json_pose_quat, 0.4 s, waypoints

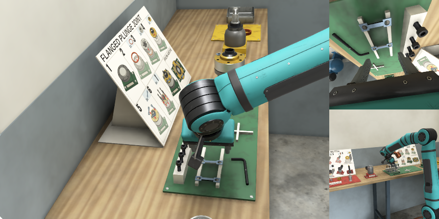R 669 -65 861, -3 -54 -84, 100 -7 0, 69. Camera 654 687 1427, 13 -85 -51, -99 -11 -8
{"arm": {"position": [0.669, -0.065, 0.861], "rotation": [0.192, 0.702, 0.655, -0.204], "gripper": 0.069}}

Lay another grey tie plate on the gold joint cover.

{"arm": {"position": [0.669, -0.065, 0.833], "rotation": [0.191, 0.704, 0.652, -0.205]}}
